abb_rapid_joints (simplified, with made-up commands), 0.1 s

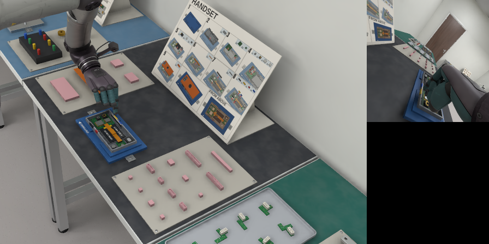R joints -7 94 36 72 92 -101 -11, 488 52 49, 0 -45 -89, -1 -89 45, 0, tips 21 44 80, 17 48 125, 6 44 74, -10 40 66, -22 39 60. Torso joints 864. Base. Camera -64 -952 979, 48 59 -64, 81 -58 7
MoveAbsJ [-6.5,93.5,36.3,72.4,91.6,-100.6,-10.7], v10, fine, tool0;
g_MoveTo 0.0;
Set_thumb [20.7,44.2,80.5];
Set_index [17.1,48.0,124.6];
Set_middle [6.3,43.6,74.1];
Set_ring [-9.6,39.7,66.4];
Set_little [-22.3,38.6,59.7];
Set_torso [864.5];
Set_base [0.0,0.0,0.0];

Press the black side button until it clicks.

MoveAbsJ [-6.3,93.2,36.5,75.8,92.1,-100.8,-7.7], v150, fine, tool0;
Set_thumb [20.7,43.7,79.8];
Set_index [17.3,48.3,124.3];
Set_ring [-9.6,39.7,66.3];
Set_little [-22.3,39.1,59.4];
